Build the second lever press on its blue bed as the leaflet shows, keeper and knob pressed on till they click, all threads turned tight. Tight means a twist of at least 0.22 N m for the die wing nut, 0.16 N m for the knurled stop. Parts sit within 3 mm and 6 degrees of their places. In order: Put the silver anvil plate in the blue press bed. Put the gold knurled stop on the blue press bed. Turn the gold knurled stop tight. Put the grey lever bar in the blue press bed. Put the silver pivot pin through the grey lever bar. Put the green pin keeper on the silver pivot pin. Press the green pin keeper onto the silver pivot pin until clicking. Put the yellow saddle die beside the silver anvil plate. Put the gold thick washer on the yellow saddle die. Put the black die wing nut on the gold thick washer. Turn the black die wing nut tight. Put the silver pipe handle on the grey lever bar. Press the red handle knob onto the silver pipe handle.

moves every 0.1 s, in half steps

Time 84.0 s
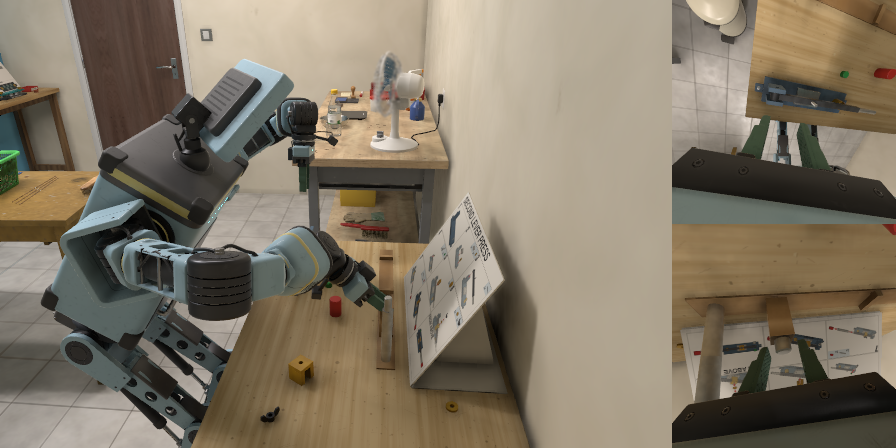C525 R527663482570571512484499599039e453602410 L476633588498598480491480402039e446606664

hold
hold
R500500500500500500473
R500500500
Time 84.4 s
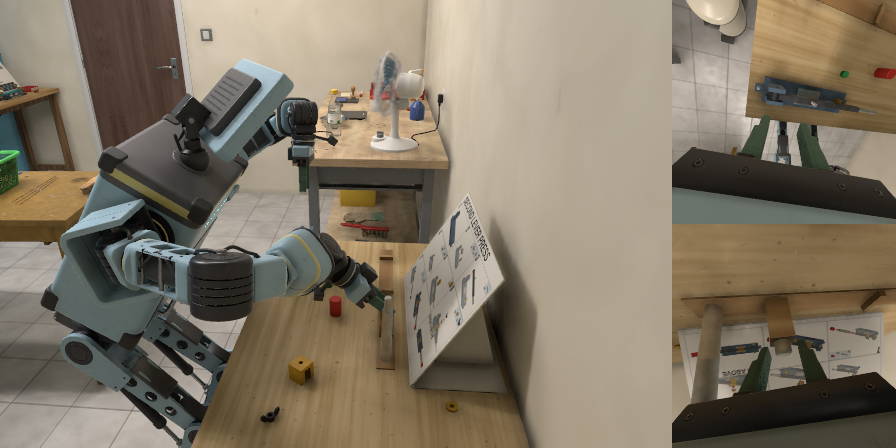C525 R528663482570571512484499599030e453602411 L476633588498598480491480402039e446606664

hold
hold
R500496500
R500478500e496480502
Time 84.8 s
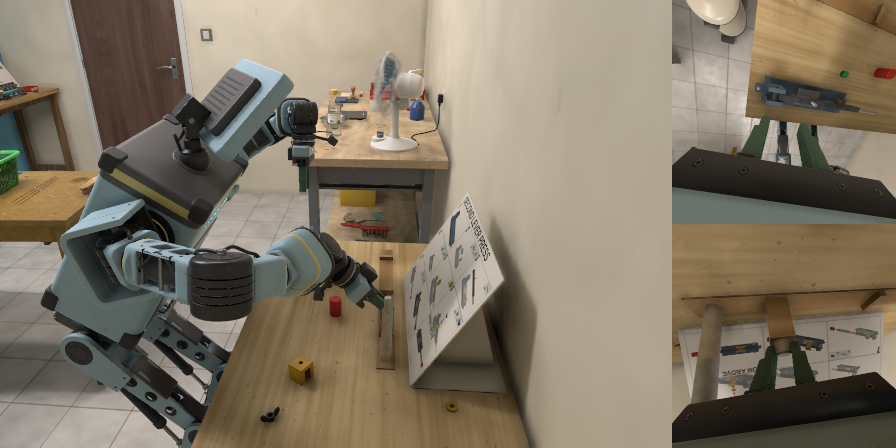C525 R528663482570571512484499599021e453602411 L476633588498598480491480402039e446606664

R500458500
R500448502
R500448500
R500446500
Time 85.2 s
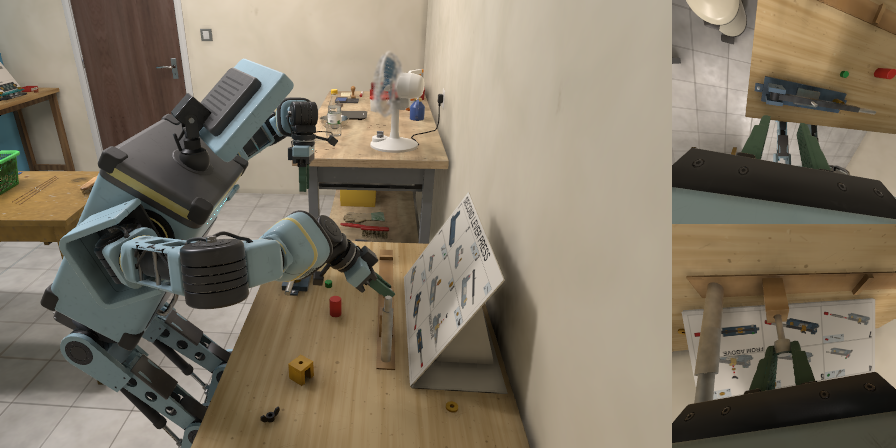C525 R527652482570571512484499599021e451596410 L476633588498598480491480402039e446606664

R500448502496498500500e490466504
R494450514480484497500
R485456530462466493500
R475476549446454493500e517468536
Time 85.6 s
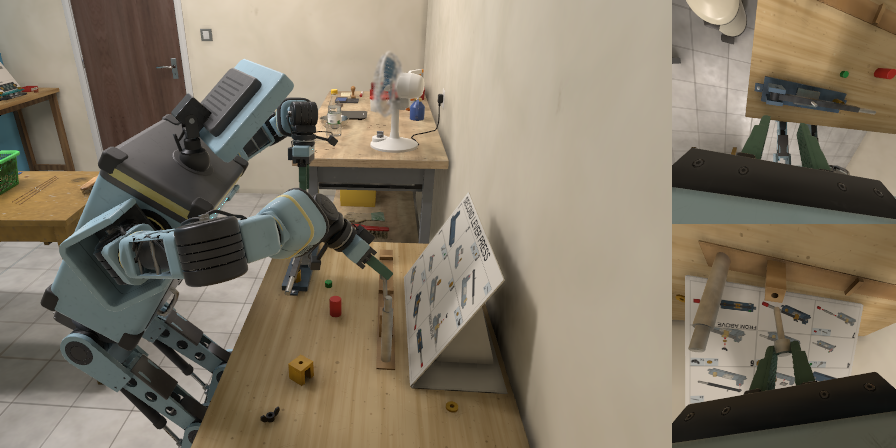C525 R525642487570570510468520593021e450588413 L476633588498598480491480402039e446606664

R468498561438446492500e527474549
R466512567434444492500e533482553
R468516565434444494500e536488559
R468520565434444496500e534482569
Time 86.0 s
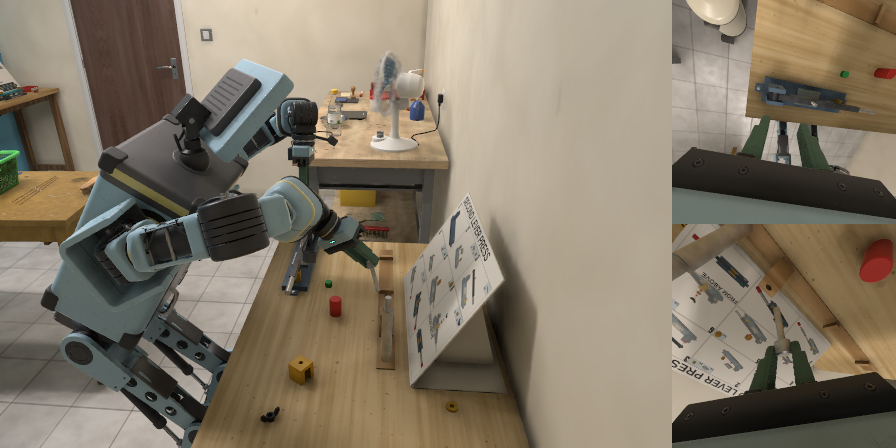C525 R518645500571570505438559552021e457584425 L476633588498598481491480402039e446606664

R466524567434442496500e530478577
R466524567434442498500e532492577
R470524559438448498500
R481516537460468499500
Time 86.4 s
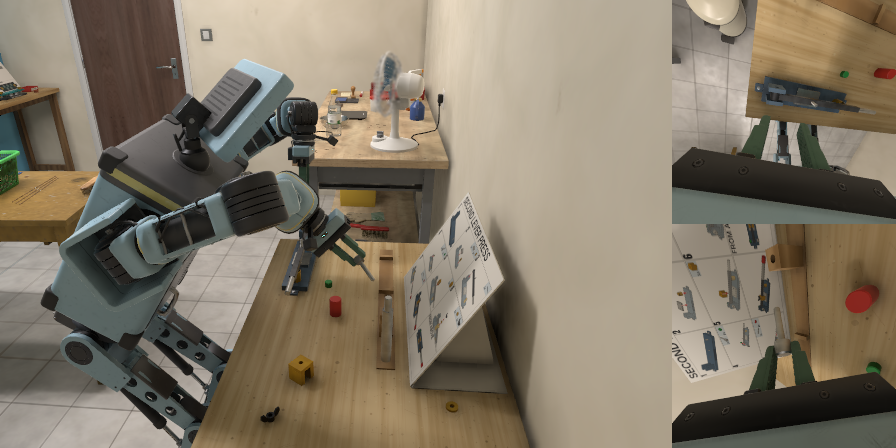C525 R511650514572570500431572494021e464581441 L476633588498598481491480402039e446606664

hold
hold
hold
R500500500500498500500
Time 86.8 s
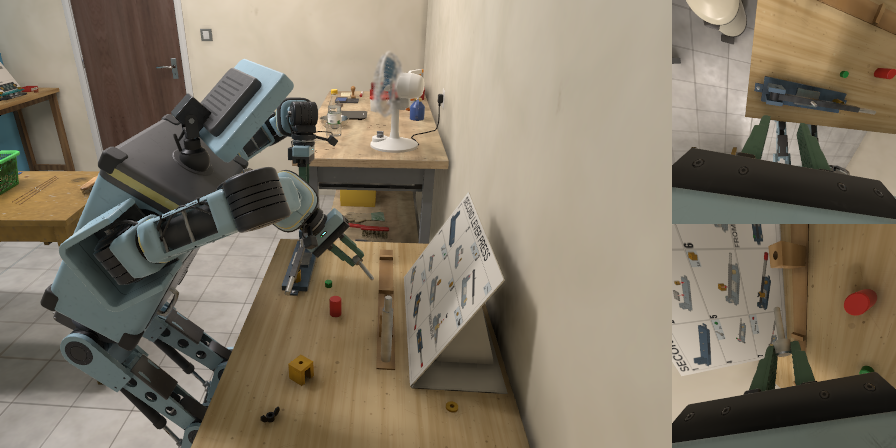C525 R511650514572570500430571491021e464581444 L476633588498598481491480402039e446606664

hold
B498501502
B494506509
B488514519
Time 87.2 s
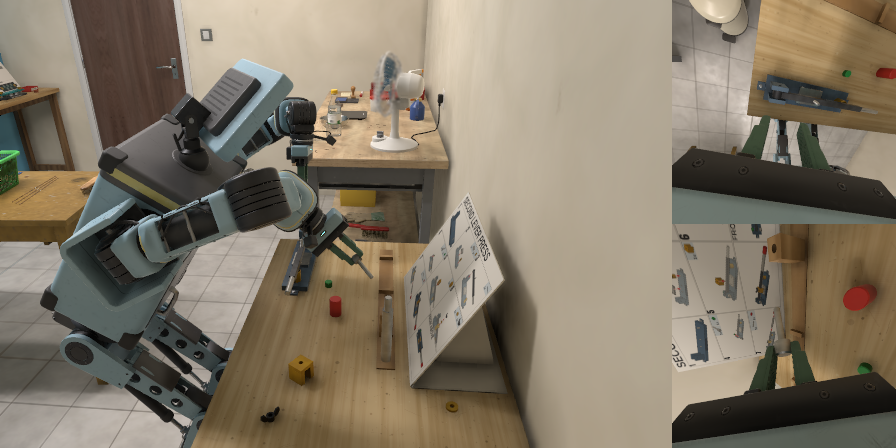C525 R510651517571570502431571489021e464581445 L473633591498598481492481402039e444606666

B482522529
B477527536
B473530541
B471531544
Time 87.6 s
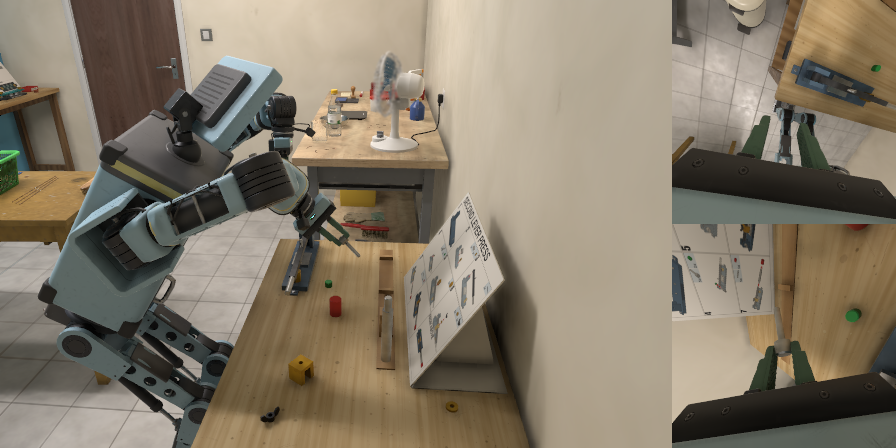C525 R501650545571570509432571481021e464581466 L457633614501598480503480402039e421606683

B471531544
B473530541
B477526535
B482520528
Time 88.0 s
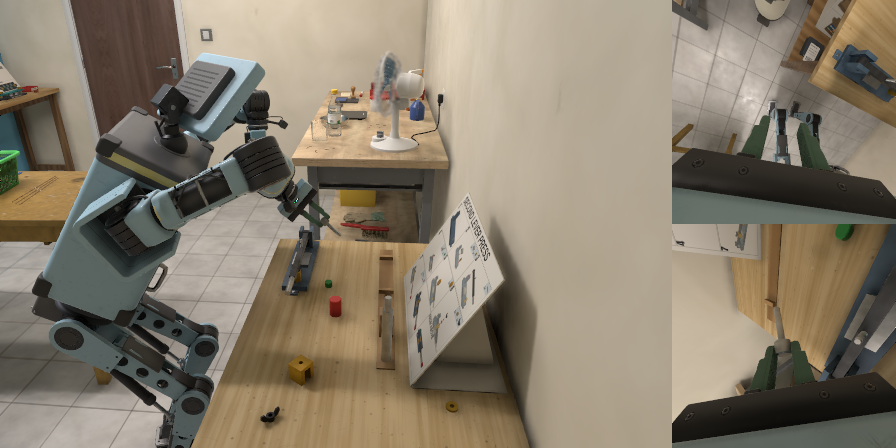C525 R488650572570570517435571474021e461581490 L436633636503598480515480403039e392606701

B489513519
R502500496 B495506509
hold
hold
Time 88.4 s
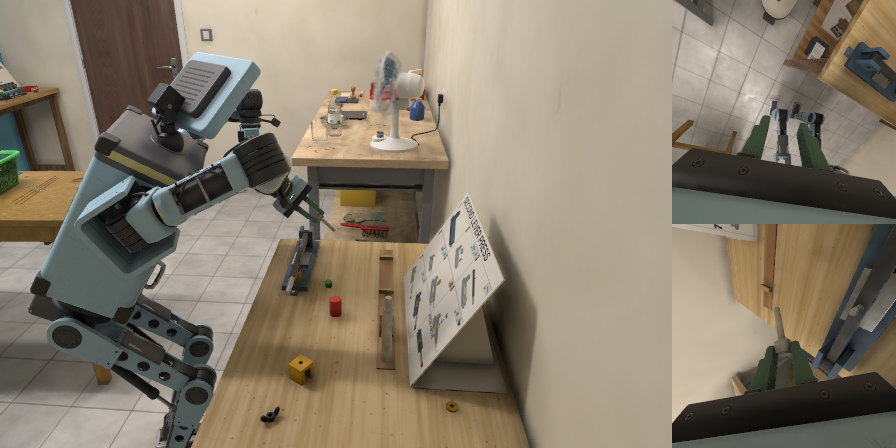C525 R486650577569570519436571472021e459581497 L432633639503598481517480403039e383606705

hold
hold
hold
hold
hold
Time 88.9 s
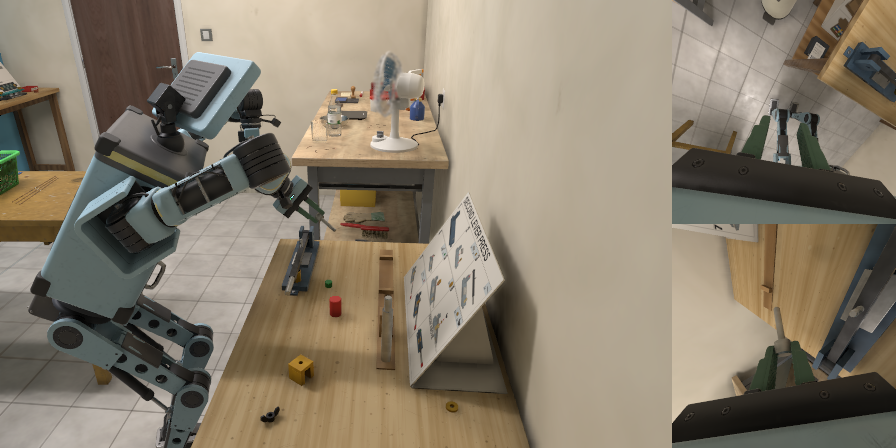C525 R486650577569570519436571472021e459581497 L432633639503598481517480403039e383606705

Re504508498
Re514530490
Re522550483
Re522556485
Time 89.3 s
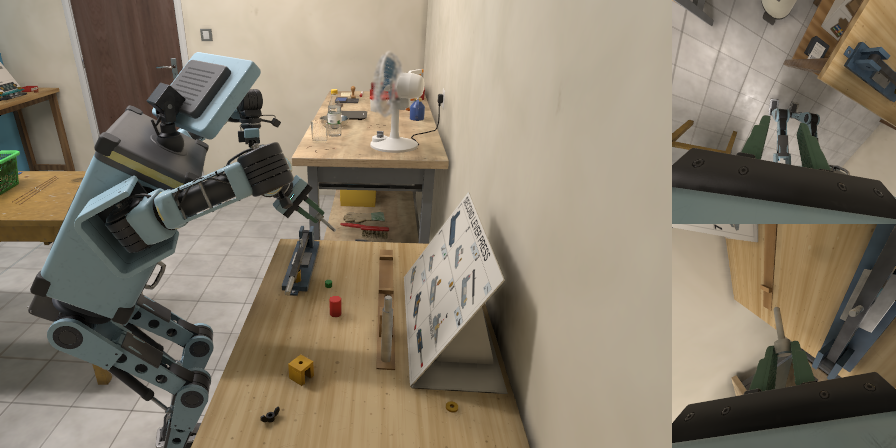C525 R486650577569570519435571472021e462586495 L432633639503598481517480403039e383606705

Re520558489
Re520564487
Re516560492
R492474502486488496500e504518504
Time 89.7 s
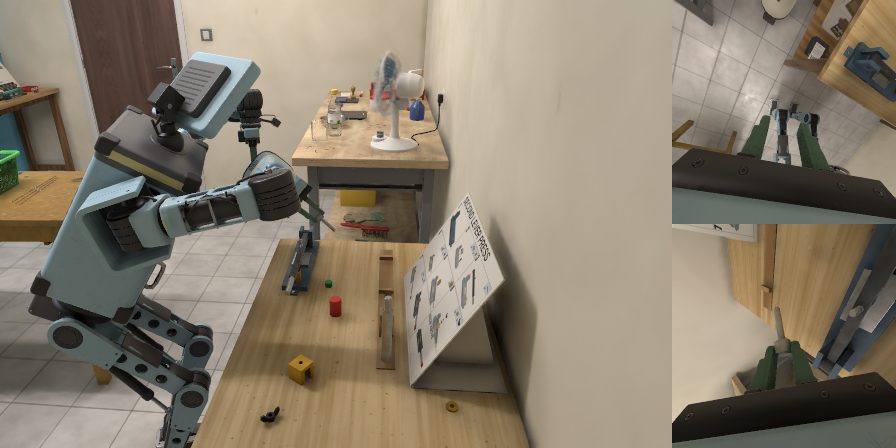C525 R486650577569570519435571472021e466599492 L432633639503598481517480403039e383606705

R476428507466470489500
R445426520452460485500
R413468530448456487500
R399520537446456487500
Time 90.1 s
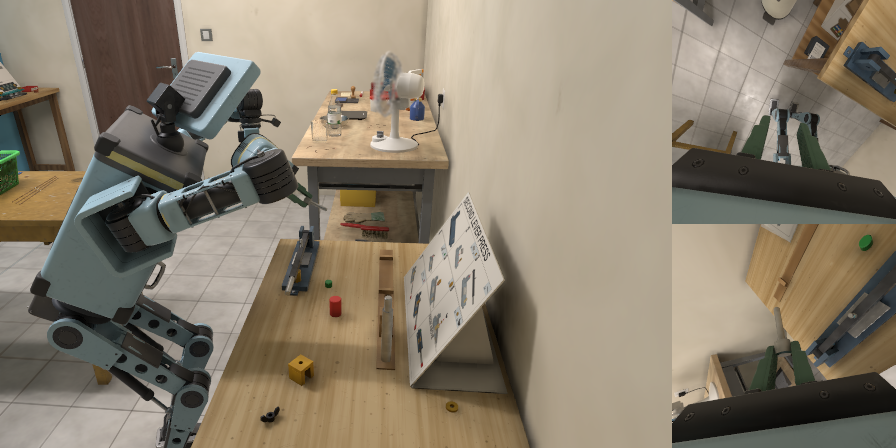C525 R477639580570569517451564441021e463588500 L432633639503598481517480403039e383606705

R403552535446456487500
R411570530448458489500
R415582528450460491500
R427586526466472495500
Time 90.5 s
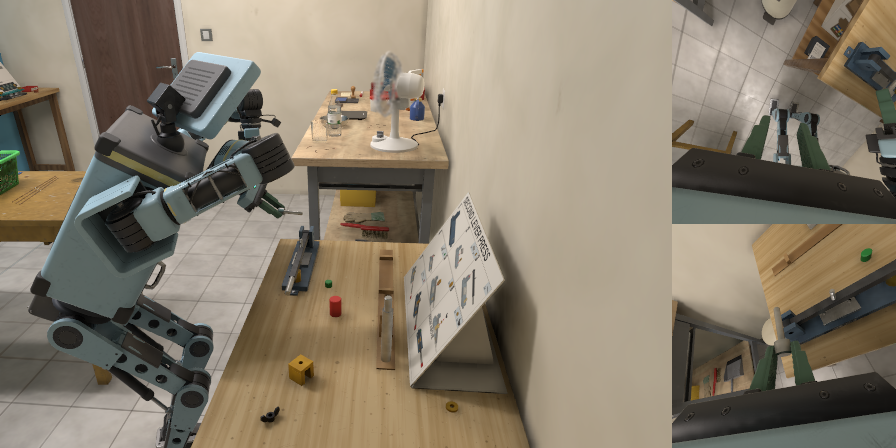C525 R454653588572568511484532407021e459588524 L432633639503598481517480403039e383606705

R439588524486488498500e496578580
R460578515496496500500e505590552
R486554506e505560524
R508528502e502512502
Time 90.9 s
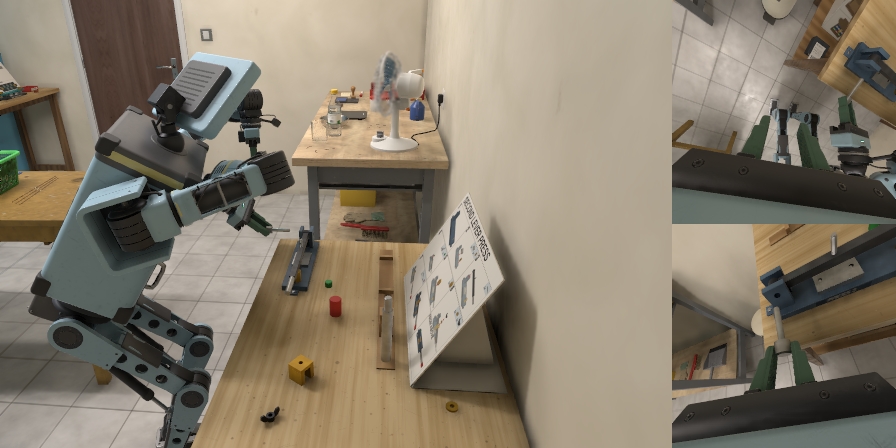C525 R446669591572569511490526404021e459602536 L432633639503598481517480403039e383606705

R518510500e502490492
R518500498e502486490
Re500492496
hold
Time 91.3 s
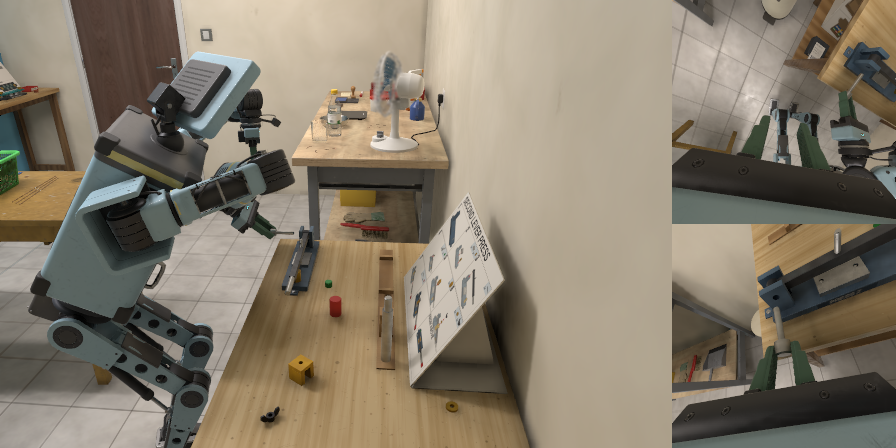C525 R449670591572569511490526404021e459600535 L432633639503598481517480403039e383606705

hold
R502500500
R508498498
R514498496
R516500496
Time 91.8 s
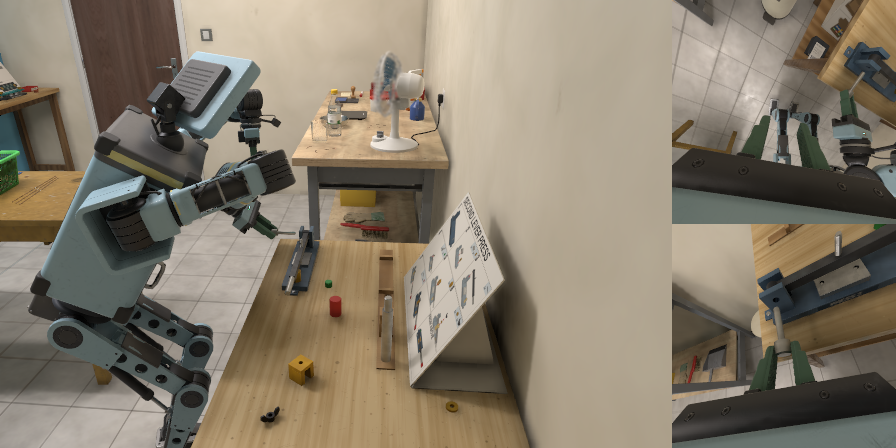C525 R450670590572569511490526404021e459600533 L432633639503598481517480403039e383606705

R516500496
R512500498
R510500498
R508500498
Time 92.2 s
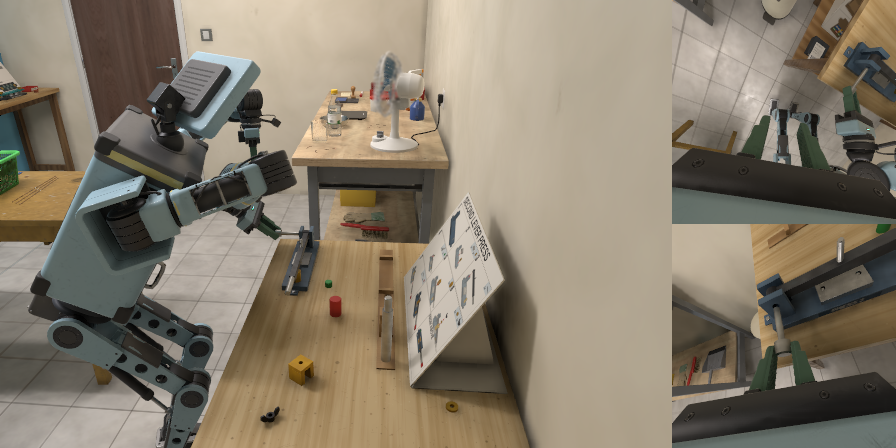C525 R453670590572569511490526404021e460600531 L432633639503598481517480403039e383606705

R510498500
R520498499
R530500497
R536500495
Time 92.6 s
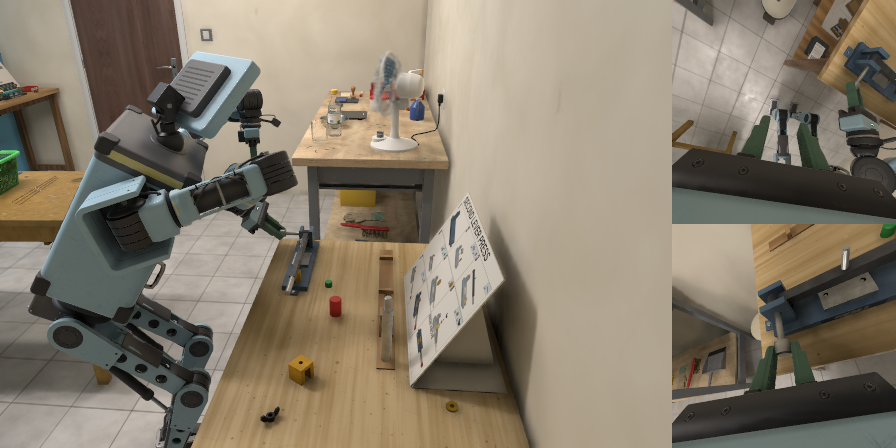C525 R457670589572569511490526404021e461599528 L432633639503598481517480403039e383606705

R540500495
R542500495
R538500495
R528500495
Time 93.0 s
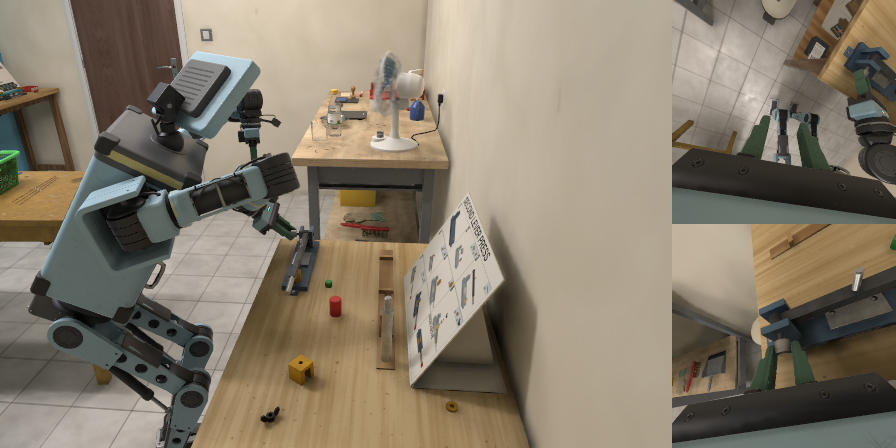C525 R466670589572569511490526404021e463599523 L432633639503598481517480403039e383606705

R516500498
hold
R504500498
hold
hold
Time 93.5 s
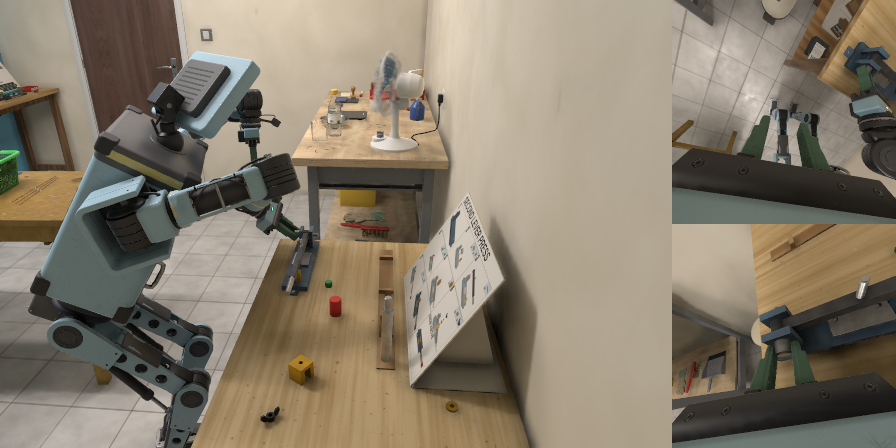C525 R468670588572569511490526404021e463599522 L432633639503598481517480403039e383606705

R504500498500502500518
hold
hold
hold
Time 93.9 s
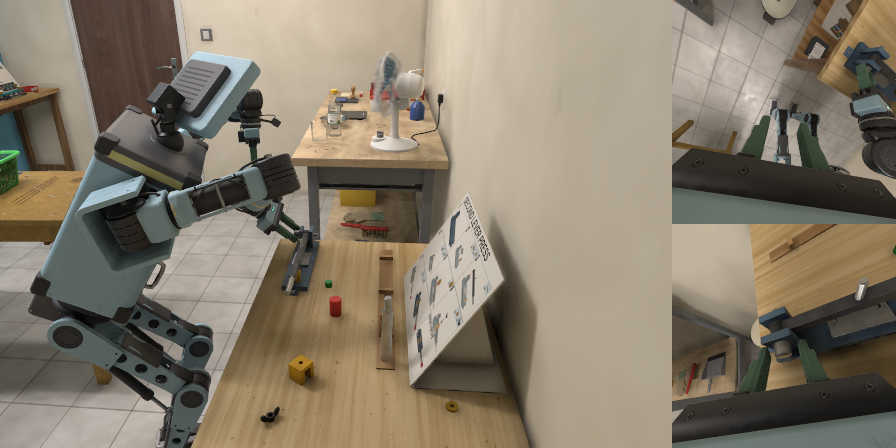C525 R468670588572569511490526404039e463599522 L432633639503598481517480403039e383606705

R488488498
R466466495
R462442483510500510500
R479424467525502529500
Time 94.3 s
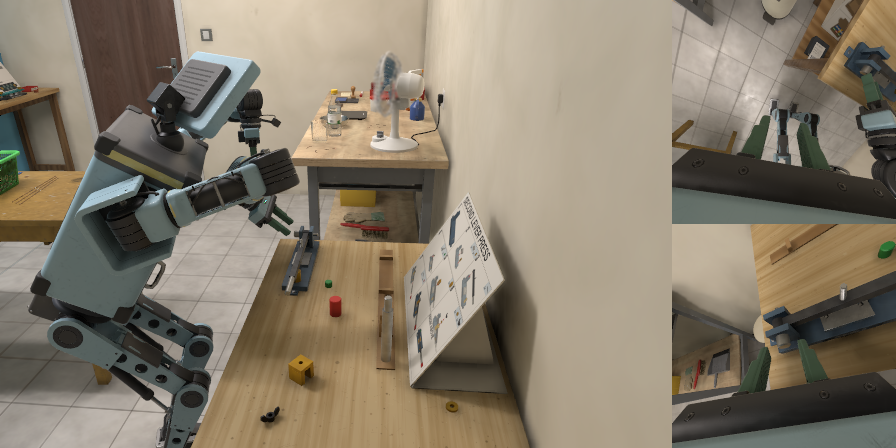C525 R463663587570570513489528405039e463595519 L432633640503598481517480403039e383606705

R508428444533506543500e510472340
R532452427535508547500e499494316
R544472419533508547500
R554486410531508551500
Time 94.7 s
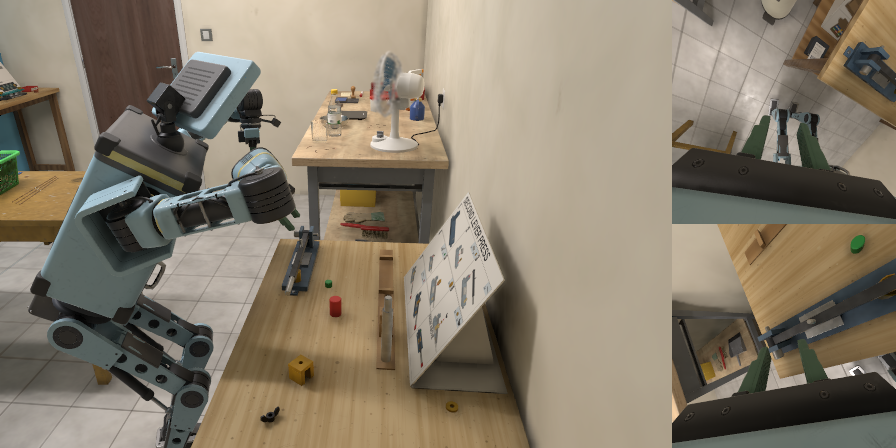C525 R469652570541586531469545416039e463594482 L432633639503598481517480403039e383606705

R559498406530510555500
R563508404528510557500
R563514406524512559500
R561524406520512561500
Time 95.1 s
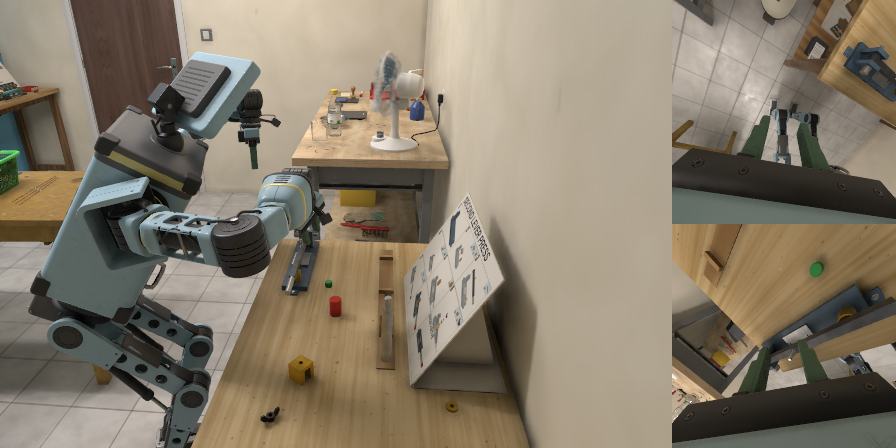C525 R483653550506589546443541429039e453608453 L432633639503598481517480403039e383606705

R559532408516510562500
R556544414512508562500
R550556423510508562500e512540514
R536570443506508558500
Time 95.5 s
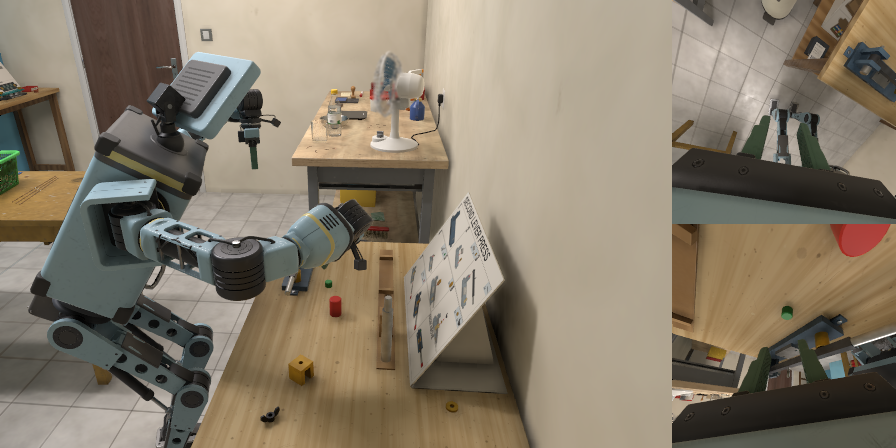C525 R494663532470578555425516436039e452618450 L432633639503598481517480403039e383606705

R519572467501506548500
R500562494499502532500
R490544508498500516500
R490522508
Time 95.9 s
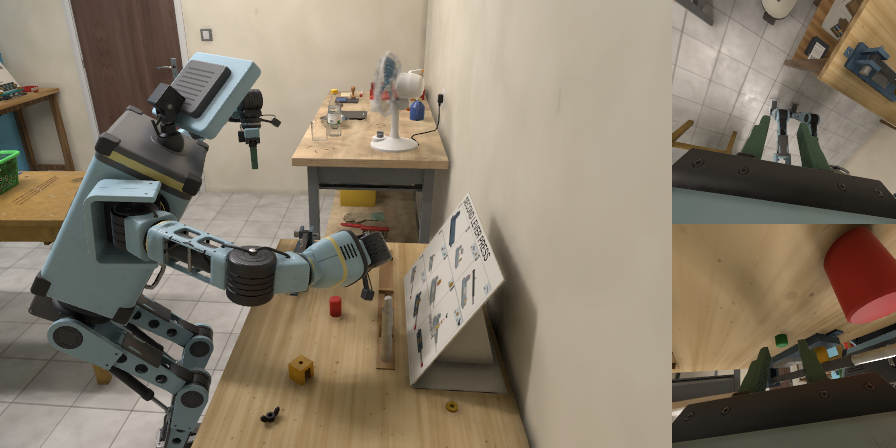C525 R494675531455570555422500437039e456626456 L432633639503598481517480403039e383606705

hold
R500500500
hold
R500502504
R494510514
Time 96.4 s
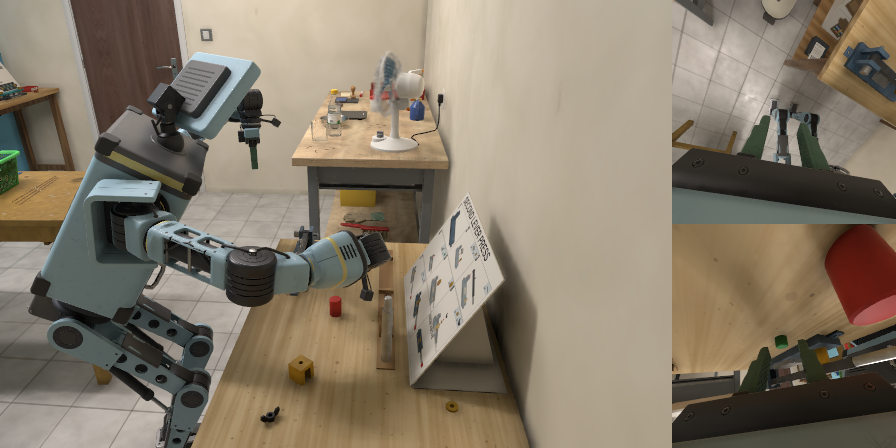C525 R494675531456571555422500437039e456626457 L432633639503598481517480403039e383606705

R489518522
R487522524
R489518518
R494510510
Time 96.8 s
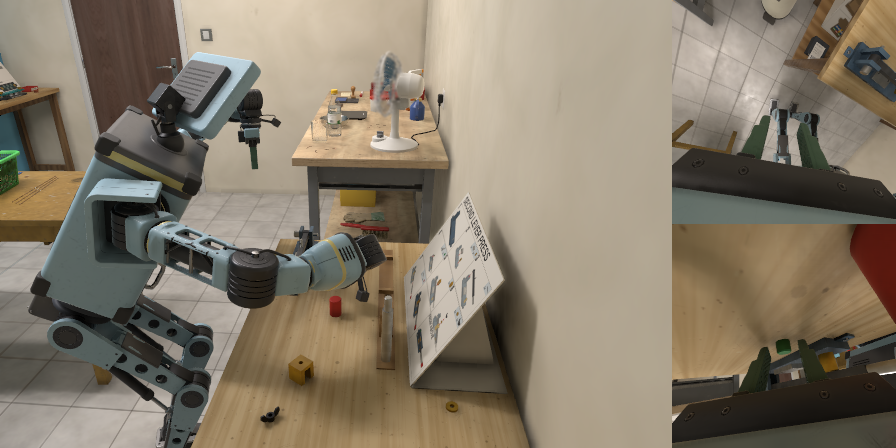C525 R492679536455571555422500437039e456628458 L432633639503598481517480403039e383606705

hold
hold
R500500500500500500471
hold
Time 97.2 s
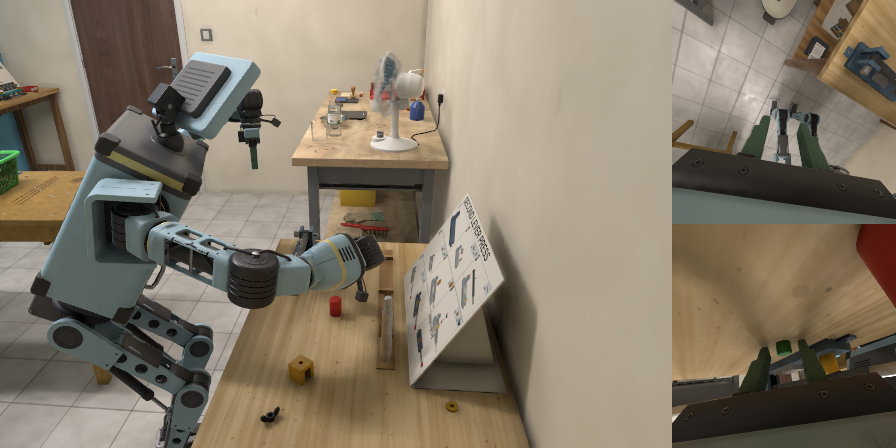C525 R492680536455571555422500437035e456628458 L432633639503598481517480403039e383606705

hold
hold
hold
R500482504496508508500
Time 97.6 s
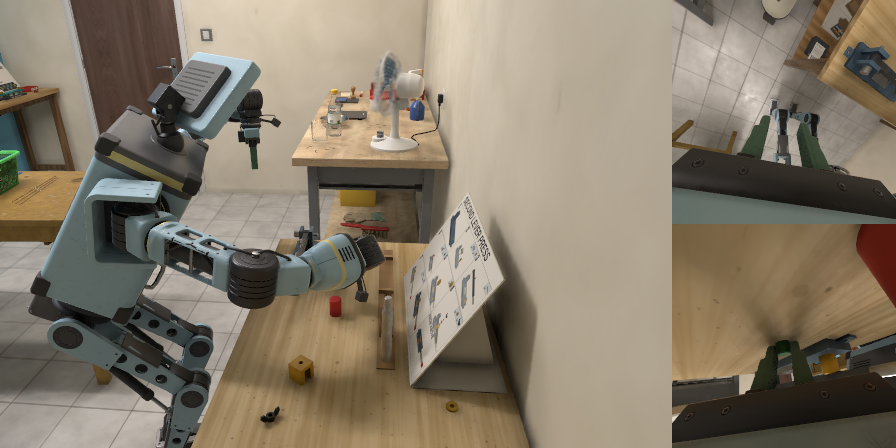C525 R492680536455571555422500437019e456628458 L432633639503598481517480403039e383606705

R500458512491518518500e506474506
R503452534481532533500
R506462560469546551500
R506478576462556561500
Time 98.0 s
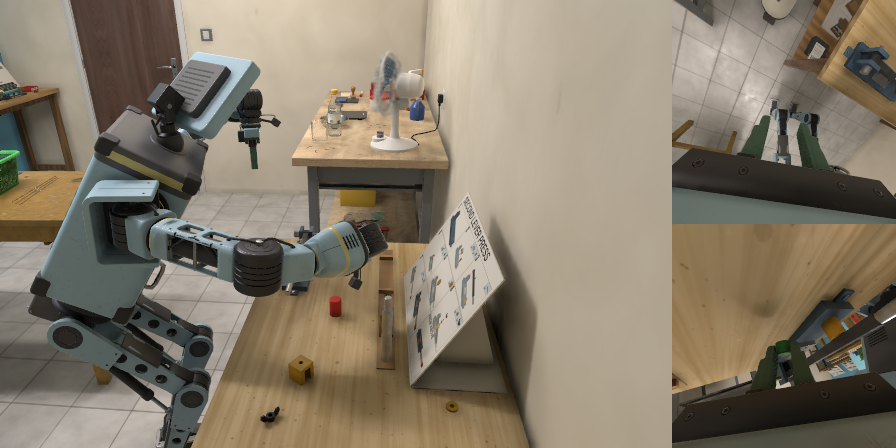C525 R492672541453568556414479453019e460624463 L432633639503598481517480403039e383606705

R506486582460558563500
R504494582458556563500
R506496582456554563500e526488585
R506498582454552563500e520492587
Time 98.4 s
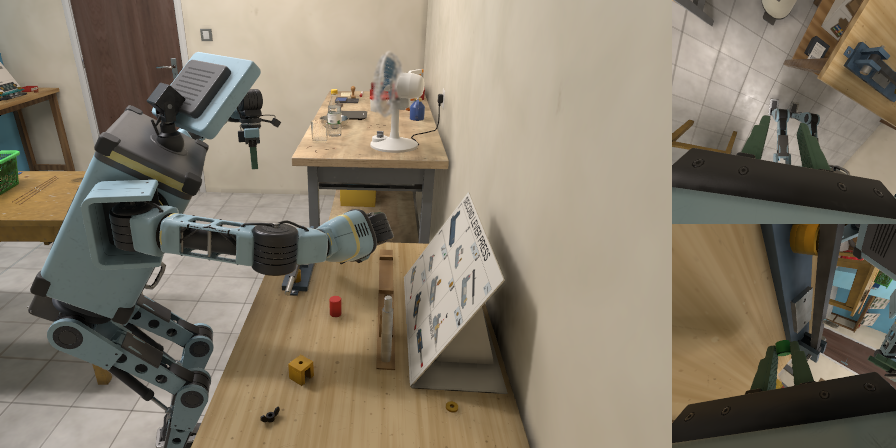C525 R493669559445561556427432502019e466622480 L432633639503598481517480403039e383606705

R504498582452552563500
R502502582450550563500
R502502582450548563500
R496504572454540555500
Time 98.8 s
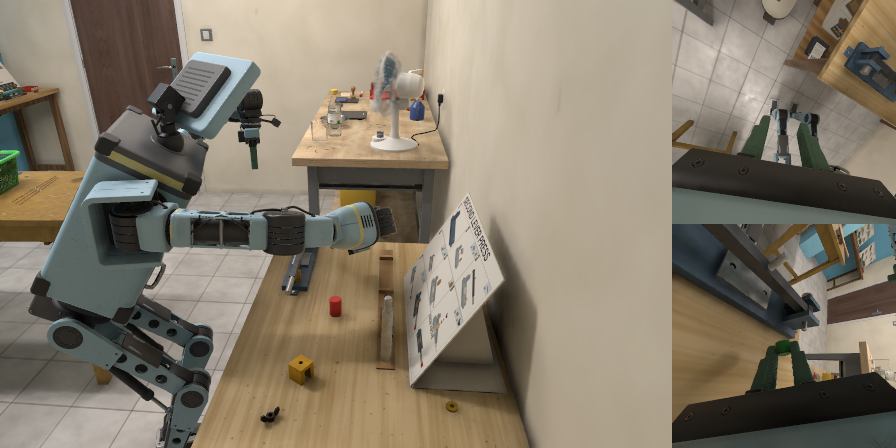C525 R494669578437553557481419555019e468624501 L432633639503598481517480403039e383606705

R488504556463530543500
R481502535477518527500
R478500515
R482498502500502502500
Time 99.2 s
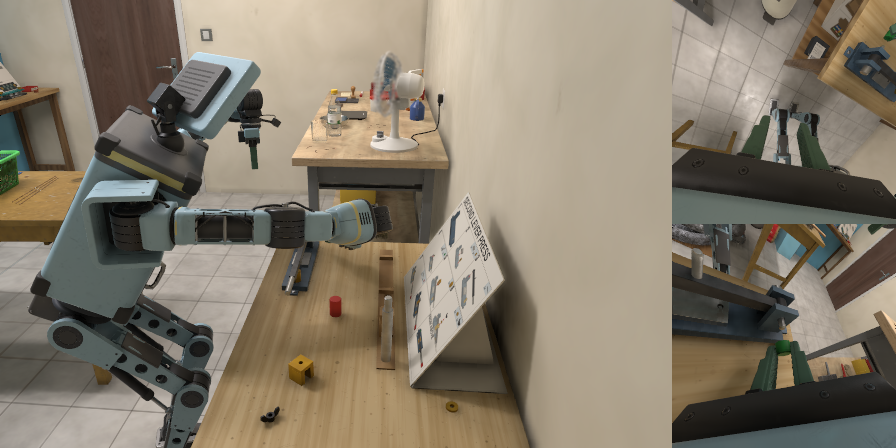C525 R490670587434550557507429570019e468625508 L432633639503598481517480403039e383606705

hold
hold
hold
R496500502
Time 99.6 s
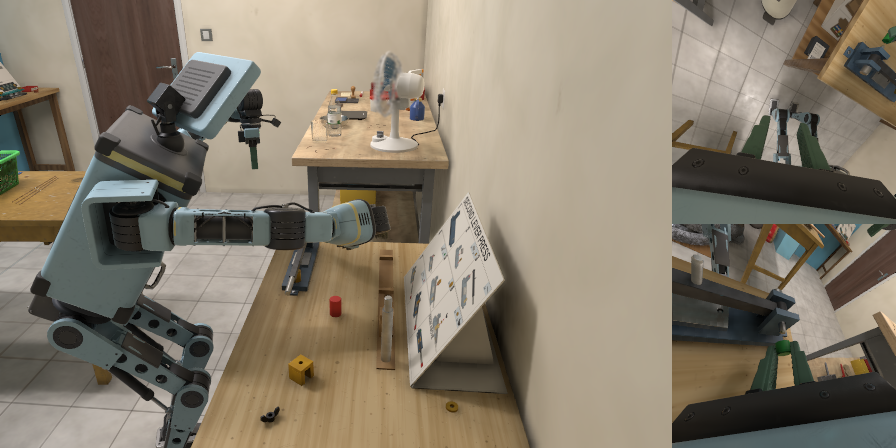C525 R489670587435549557507429570019e468624506 L432633639503598481517480403039e383606705

R490498502
R490496502
R490494502
R492496502
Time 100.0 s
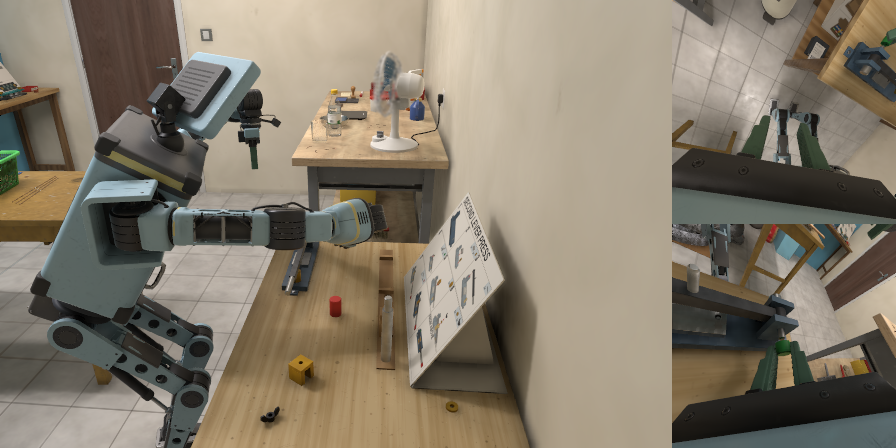C525 R487669587435550557507429570019e468623504 L432633639503598481517480403039e383606705

R492500502
R494502500
R494500500
R494500500
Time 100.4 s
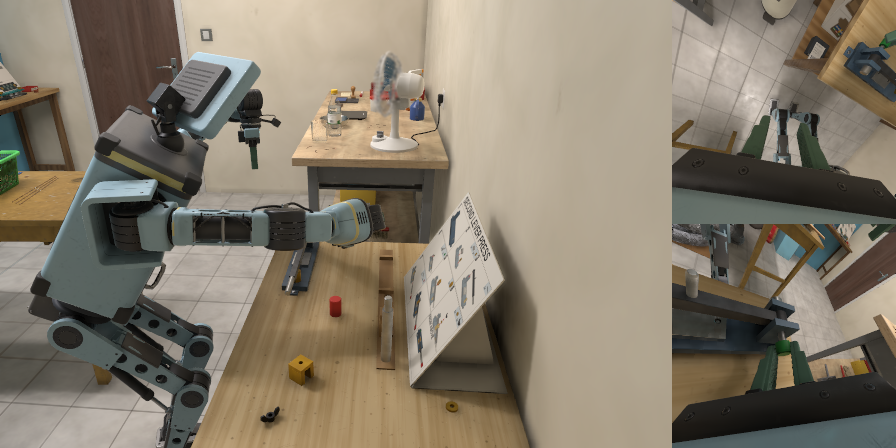C525 R486669587435549557507429570019e468623503 L432633639503598481517480403039e383606705

R492500502
hold
hold
hold
hold
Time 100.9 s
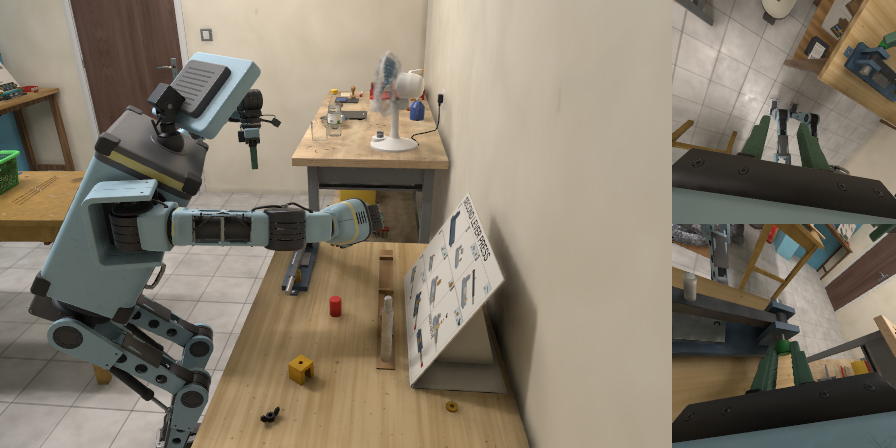C525 R485669588435549557507429570019e468623502 L432633639503598481517480403039e383606705

R494500500
R490500500
R492500500
hold
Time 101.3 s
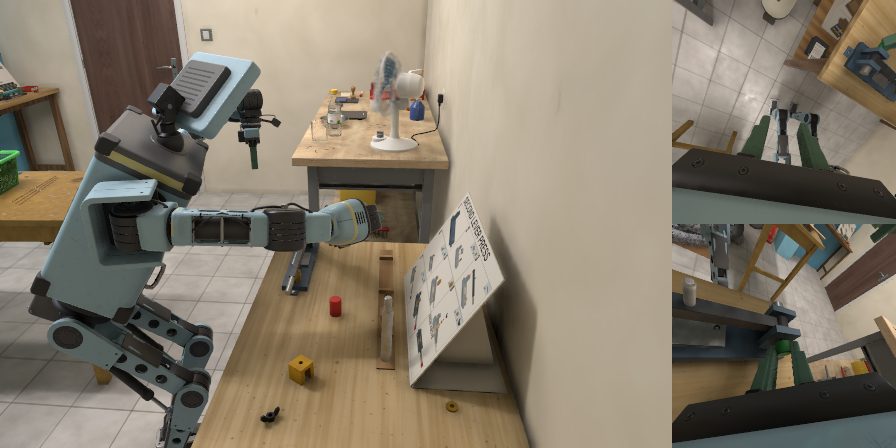C525 R483669588435550557507429570019e468622501 L432633639503598481517480403039e383606705

hold
hold
R500498500500500500518
hold
R500500500
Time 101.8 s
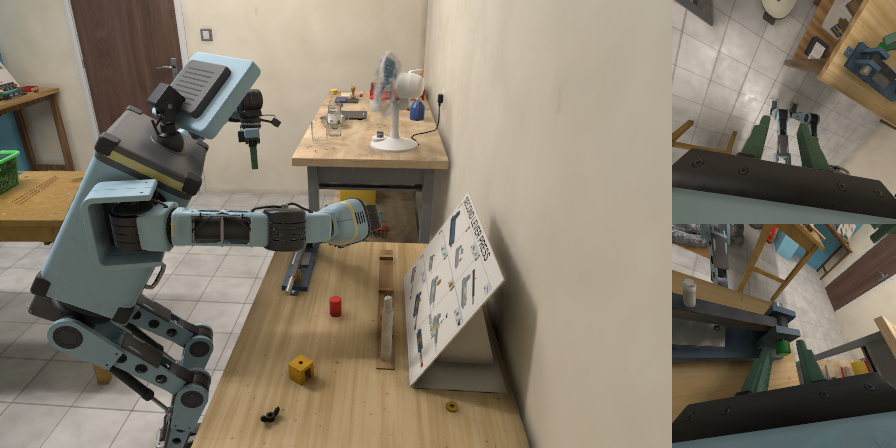C525 R483669588435550557507429570034e468622501 L432633639503598481517480403039e383606705

hold
R510494492500498498540
R525480477500496492540
R527472473501488476540e500462494
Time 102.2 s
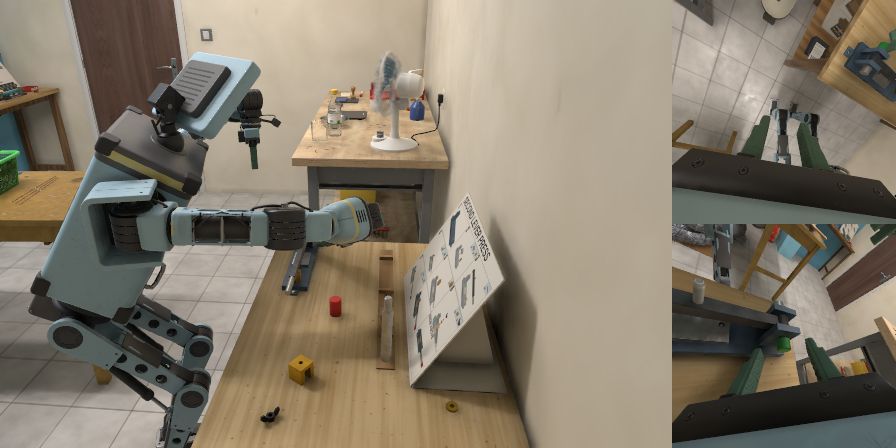C525 R486667585435551556505429570065e468621501 L432633639503598481517480403039e383606705

R510476484501478456532e500444488
R490482498500470444500e498434488
R482486506500464440500e494432492
R480490507496460442500
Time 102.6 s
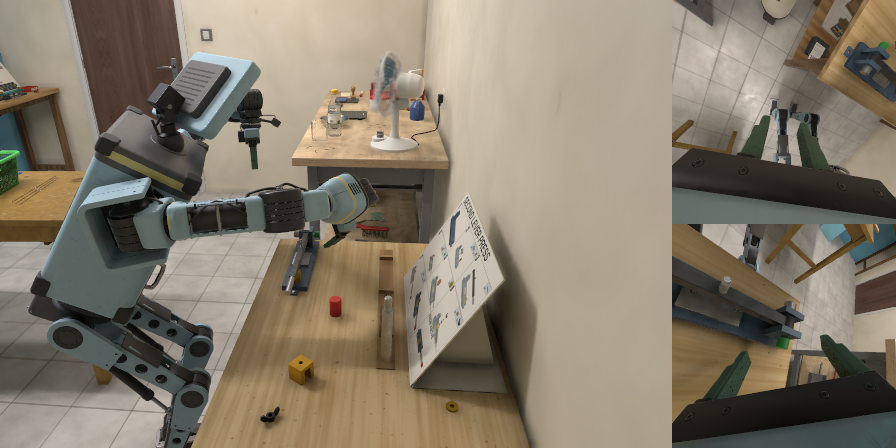C525 R485663584448573545464434566097e468608499 L432633639503598481517480403039e383606705

R478492509494458444500
R476494511493456448500
R476494509489452450500
R478496509485452452500
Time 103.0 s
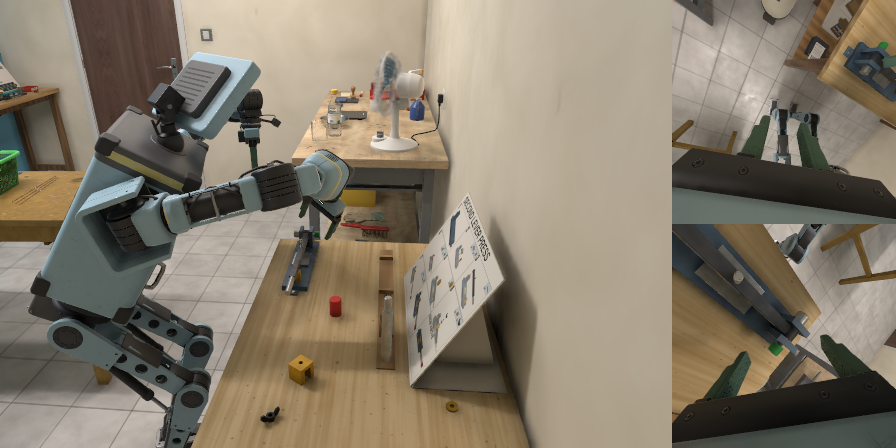C525 R480662586469591526423460549097e465596502 L432633639503598481517480403039e383606705

R478498511483450454500
R478504509479448459500
R482514506475450463500e478462559
R490522504479462473500e483478548
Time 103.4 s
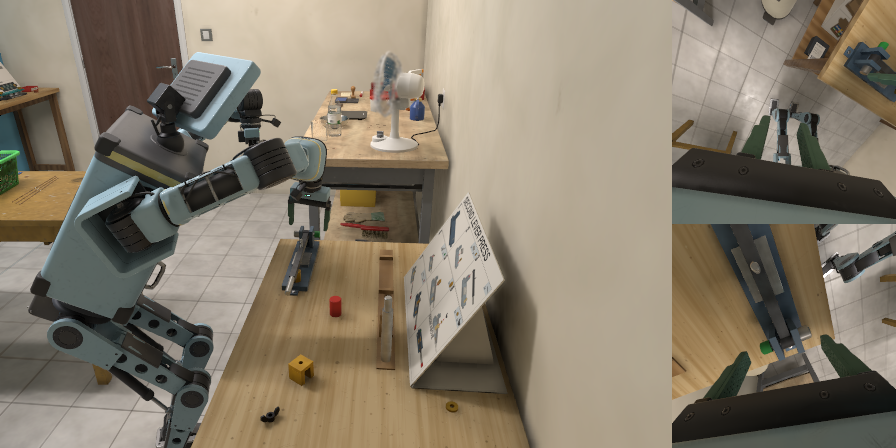C525 R476663587495600504402494518097e461586513 L432633639503598481517480403039e383606705

R496528502492482488500e495498526
R500534500
R500536498
R500526500
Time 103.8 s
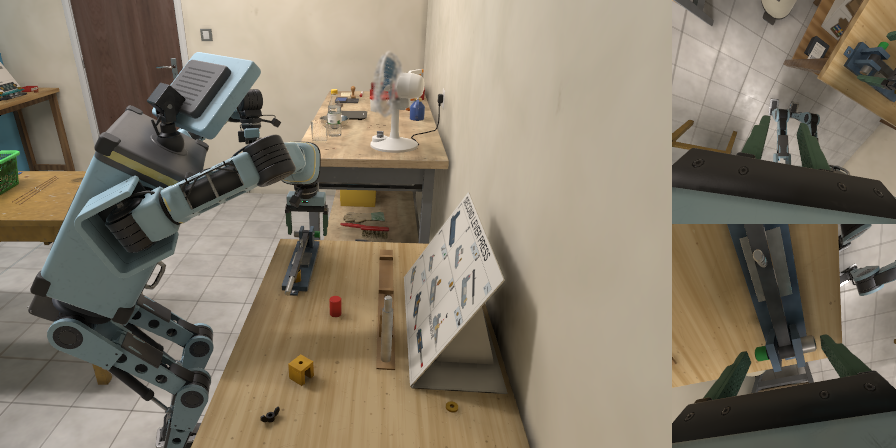C525 R475670587500600501401500510097e461587516 L432633639503598481517480403039e383606705

R500512502
R500502502500500500470
hold
hold
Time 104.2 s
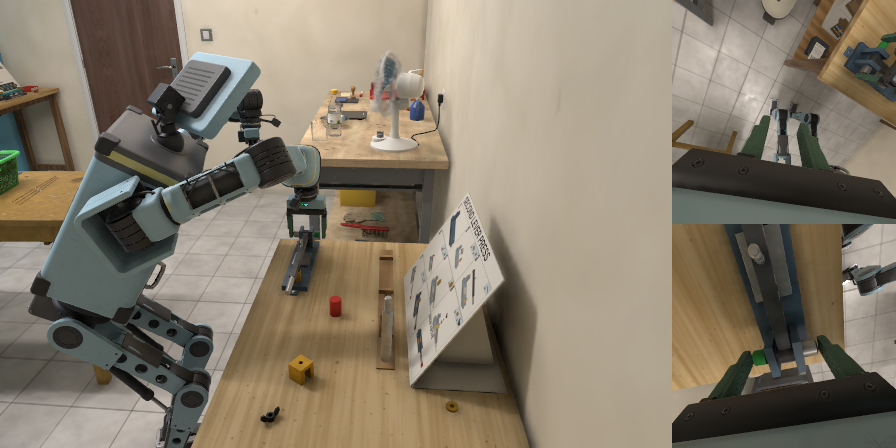C525 R475671588500600500401500510082e461588517 L432633639503598481517480403039e383606705

R500500500
hold
hold
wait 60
R504500498500500500515
